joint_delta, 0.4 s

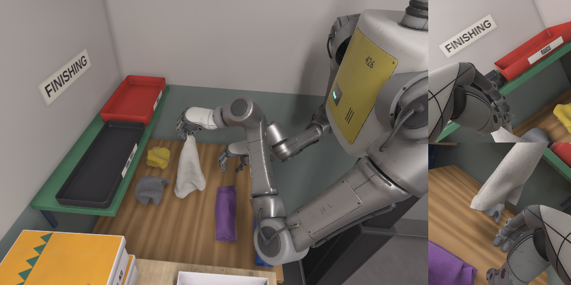R joints -15 15 -49 119 -34 -68 50, 391 -99 152, 14 0 -99, 99 0 14, 36, tips 14 25 134, 25 77 135, 6 76 135, -11 77 131. L joints 28 12 -57 120 -18 -85 60, 553 -51 365, 37 -17 -91, -91 14 -39, 0, tips 18 -46 133, 25 -60 135, 7 -58 135, -11 -54 131. Torso joints 937. Base. Camera 437 574 885, 3 -75 -66, -100 -8 4

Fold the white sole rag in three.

R500500500500500500500501t500500500i501500500m500501500r500500500 L514503490503504495526500t501487495i498509496m499505498 B500500500
